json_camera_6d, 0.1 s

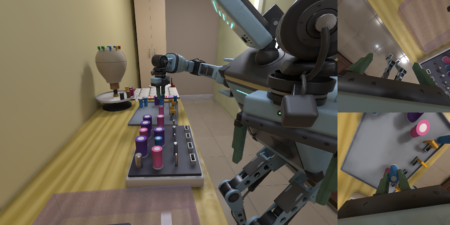R -47 -94 1029, 2 92 38, 68 -29 67, 24. L 169 95 273, 2 93 37, -69 -26 68, 110. Base. Camera 414, -2 -93 -38
{"right": {"position": [-0.047, -0.094, 1.029], "rotation": [-0.730, -0.248, 0.637, 0.683, -0.288, 0.671], "gripper": 0.024}, "left": {"position": [0.169, 0.095, 0.273], "rotation": [-0.727, 0.269, -0.632, -0.686, -0.261, 0.679], "gripper": 0.110}, "base": [0.000, 0.000, 0.000]}

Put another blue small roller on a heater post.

{"right": {"position": [-0.048, -0.135, 0.999], "rotation": [-0.742, -0.244, 0.625, 0.670, -0.292, 0.682], "gripper": 0.020}, "left": {"position": [0.169, 0.095, 0.273], "rotation": [-0.727, 0.269, -0.632, -0.686, -0.261, 0.679], "gripper": 0.110}, "base": [0.000, 0.000, 0.000]}
